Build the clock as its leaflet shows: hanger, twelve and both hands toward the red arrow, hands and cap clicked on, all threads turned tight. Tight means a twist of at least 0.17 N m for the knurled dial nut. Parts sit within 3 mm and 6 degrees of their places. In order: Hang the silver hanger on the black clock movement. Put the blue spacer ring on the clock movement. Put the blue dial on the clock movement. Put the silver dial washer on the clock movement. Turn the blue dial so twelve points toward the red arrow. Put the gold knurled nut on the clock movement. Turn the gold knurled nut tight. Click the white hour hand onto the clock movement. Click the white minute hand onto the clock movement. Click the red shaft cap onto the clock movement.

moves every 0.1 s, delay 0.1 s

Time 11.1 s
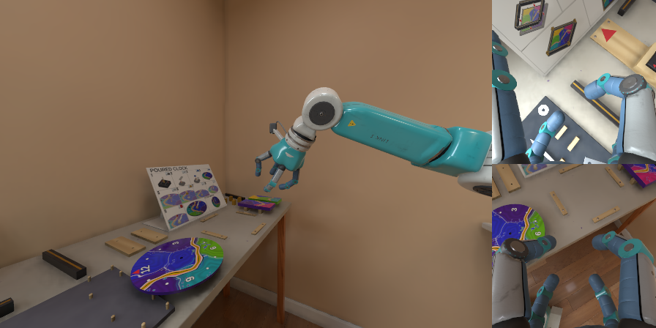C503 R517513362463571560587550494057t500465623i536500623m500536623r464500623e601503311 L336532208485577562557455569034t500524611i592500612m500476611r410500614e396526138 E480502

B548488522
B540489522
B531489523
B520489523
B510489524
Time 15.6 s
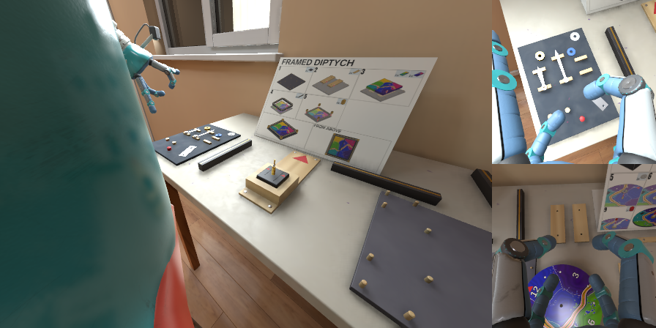C533 R634501242550571549514550414057t500465623i536500623m500536623r464500623e604491149 L444521382556578528582453468032t500522611i592500612m500477611r407500611e389514309 E557533

L507506495483477498500t500500501i504500496m500499501
L506506496482475498500
L505507497481474499500t500502501
L505506497482474499500m500498501e506501509
L505506497483473499500
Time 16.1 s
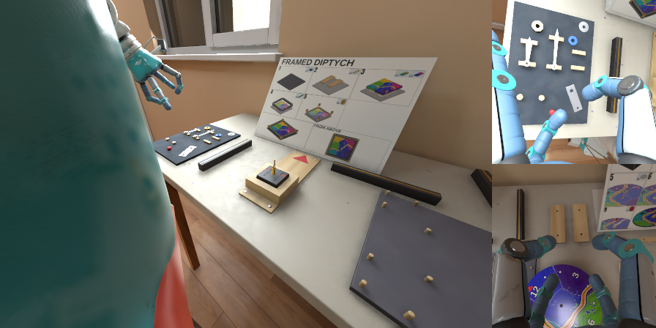C533 R634501242550571549514550414057t500465623i536500623m500536623r464500623e604491149 L448525380547585524583448521028t500521611i593500612m500479611r404500609e390514312 E557533

L504507497484473499500
L504507497484472500500
L504506498485472500500e501495508
L504506498486472500500e498490507
L503508497486471501500
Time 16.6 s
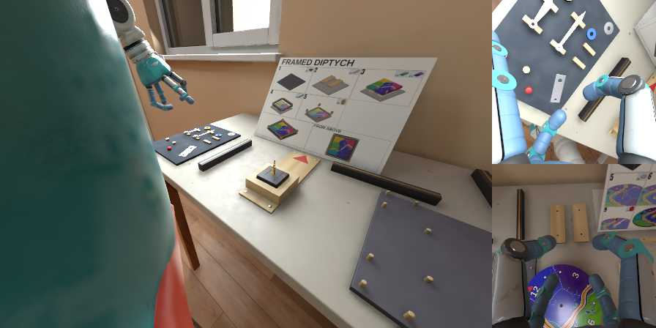C533 R634501242550571549514550414057t500465623i536500623m500536623r464500623e604491149 L450529379537591519557462573030t500522611i592500612m500478611r404500608e392513316 E557533

L503507498487471501500e500492508
L503507498488471502500e498489508
L503508498489470502500e500491508
L504508498489470502500e499489509
L504509498490470502500e501491509
